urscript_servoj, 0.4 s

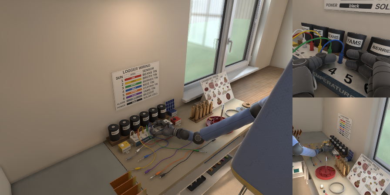R joints 38 28 -87 79 37 -7 136, 897 20 70, 86 50 -6, 50 -86 11, 22, tips 0 -23 159, 15 22 160, -15 22 160. Torso joints 908. Base. Camera -91 650 937, 76 -45 -46, -52 -85 -3
servoj([0.6622, 0.4921, -1.5140, 1.3715, 0.6542, -0.1208, 2.3687])
rq_move(217)
set_thumb([0.000, -0.023, 0.159])
set_index([0.015, 0.022, 0.160])
set_middle([-0.015, 0.022, 0.160])
set_torso([0.908])
set_base([0.000, 0.000, 0.0000])

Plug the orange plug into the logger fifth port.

servoj([0.6718, 0.6270, -1.5691, 1.5810, 0.6442, -0.2450, 2.2482])
set_thumb([0.000, -0.023, 0.158])
set_middle([-0.015, 0.023, 0.160])
set_torso([0.907])
set_base([0.000, 0.000, 0.0003])
